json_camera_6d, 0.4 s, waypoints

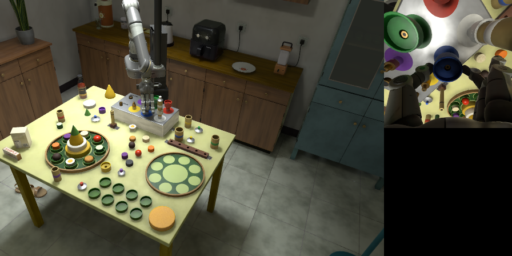R -312 -163 2007, -7 83 56, 24 56 -80, 63, tips 0 -45 176, 30 106 172, 0 41 178, -30 103 173. Base. Camera 2133, 8 -79 -60
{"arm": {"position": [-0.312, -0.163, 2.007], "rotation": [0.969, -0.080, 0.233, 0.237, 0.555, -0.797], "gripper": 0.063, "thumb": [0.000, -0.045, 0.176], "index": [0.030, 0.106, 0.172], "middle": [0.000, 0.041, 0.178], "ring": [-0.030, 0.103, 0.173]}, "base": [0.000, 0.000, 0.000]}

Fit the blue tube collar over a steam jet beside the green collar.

{"arm": {"position": [-0.312, -0.160, 2.011], "rotation": [0.969, -0.080, 0.233, 0.238, 0.554, -0.798], "gripper": 0.048, "thumb": [0.000, -0.035, 0.175], "index": [0.030, 0.109, 0.170], "middle": [0.000, 0.027, 0.176], "ring": [-0.030, 0.109, 0.170]}, "base": [0.000, 0.000, 0.000]}
